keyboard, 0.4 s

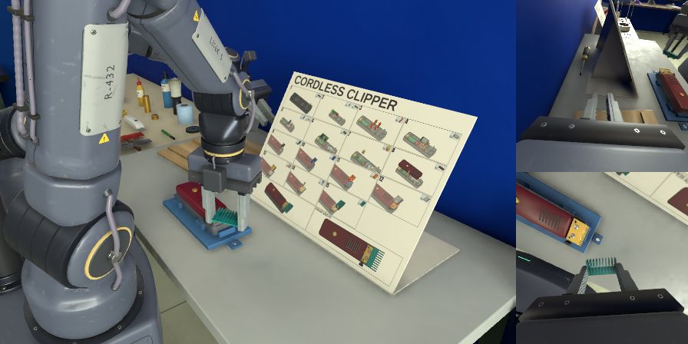R -65 378 594, -3 100 3, 93 4 -38, 50. L 15 338 992, 50 50 -71, -82 0 -58, 16. Base. Camera 469, -1 44 90, 100 3 0

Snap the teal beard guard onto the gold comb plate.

R> a3 w9 e16 j1 x10
